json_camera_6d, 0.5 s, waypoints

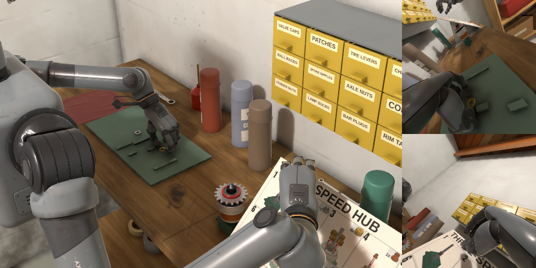R 182 94 1033, 19 2 98, 4 -100 1, 12, tips 17 32 124, 25 61 124, 6 61 124, -14 61 121. L -111 44 1542, 5 84 54, -75 -33 58, 15, tips 17 -24 108, 26 -68 109, 6 -44 75, -13 -40 66. Base. Camera 1780, -5 -84 -54
{"right": {"position": [0.182, 0.094, 1.033], "rotation": [-0.982, -0.041, 0.186, 0.044, -0.999, 0.011], "gripper": 0.012, "thumb": [0.017, 0.032, 0.124], "index": [0.025, 0.061, 0.124], "middle": [0.006, 0.061, 0.124], "ring": [-0.014, 0.061, 0.121]}, "left": {"position": [-0.111, 0.044, 1.542], "rotation": [-0.662, 0.435, -0.610, -0.747, -0.328, 0.578], "gripper": 0.015, "thumb": [0.017, -0.024, 0.108], "index": [0.026, -0.068, 0.109], "middle": [0.006, -0.044, 0.075], "ring": [-0.013, -0.040, 0.066]}, "base": [0.000, 0.000, 0.000]}

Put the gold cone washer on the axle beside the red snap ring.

{"right": {"position": [0.181, 0.094, 1.033], "rotation": [-0.982, -0.041, 0.186, 0.044, -0.999, 0.010], "gripper": 0.013, "thumb": [0.017, 0.032, 0.123], "index": [0.025, 0.061, 0.125], "middle": [0.006, 0.061, 0.125], "ring": [-0.014, 0.061, 0.121]}, "left": {"position": [-0.111, 0.047, 1.544], "rotation": [-0.662, 0.436, -0.610, -0.748, -0.328, 0.577], "gripper": 0.010, "thumb": [0.017, -0.029, 0.107], "index": [0.026, -0.064, 0.109], "middle": [0.006, -0.044, 0.074], "ring": [-0.013, -0.041, 0.067]}, "base": [0.000, 0.000, 0.000]}
